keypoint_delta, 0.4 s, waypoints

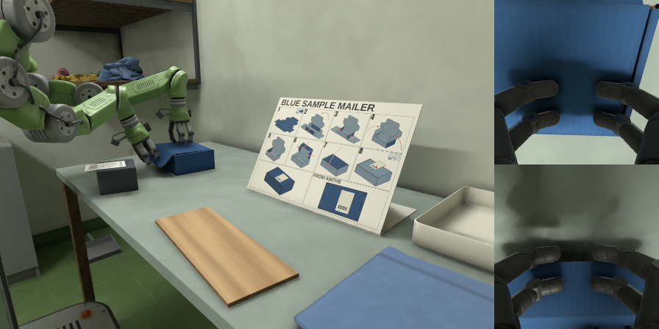R -359 303 1168, 31 93 20, -53 0 85, 30, tips 19 -23 131, 18 23 131, -18 22 129, -18 -22 129. L -269 267 1288, 0 100 0, -55 0 84, 36, tips 18 26 131, 18 -26 130, -18 -26 131, -18 27 131. Base. Camera 1141, -1 27 96, 100 2 0

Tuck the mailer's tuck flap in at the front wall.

R466503478541473529545473522t500500500i500500500m500502503r500498503 L516485508499500518514500493t500507501i500493502m500495500r500504500 B500500500
